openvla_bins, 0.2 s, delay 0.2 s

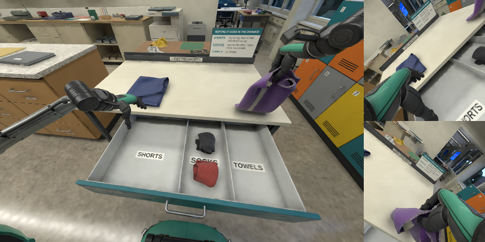R 340 -170 450, 4 52 85, 10 -85 52, 7, tips 15 30 124, 22 51 126, 4 52 125, -12 46 121, -28 88 110. L -194 -21 520, 6 61 79, -34 76 -56, 96, tips 15 11 123, 21 -105 125, 4 -104 125, -12 -105 122, -28 -100 105. Base. Head 6 36. Camera 1232, -2 -68 -73

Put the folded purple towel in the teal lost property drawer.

127 134 113 124 130 128 0 128 128 128 128 128 128 128 128 128 128 128 128 128 128 128 128 128 128 128 128 128 255 128 128 128 128 128 128 128 128 128 128 128 128 128 128 128 128 128 128 128 128
